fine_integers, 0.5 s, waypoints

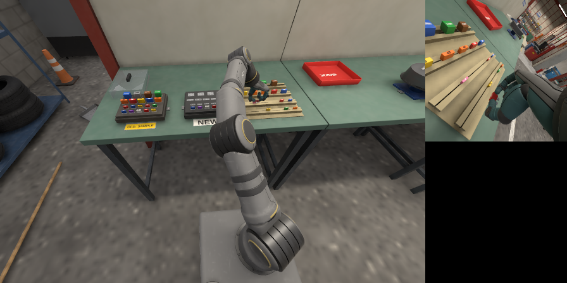R 562 -88 72, -1 0 -100, 0 -100 0, 8, tips 14 24 91, 15 52 92, 6 38 53. Base. Camera 15 152 506, 62 -5 -78, -8 -100 0
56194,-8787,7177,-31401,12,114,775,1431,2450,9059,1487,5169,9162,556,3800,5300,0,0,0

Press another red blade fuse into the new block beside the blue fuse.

58702,-8695,7153,-31398,4,65,0,1435,3234,8675,1628,4372,8756,557,3809,5302,-1929,5,-27
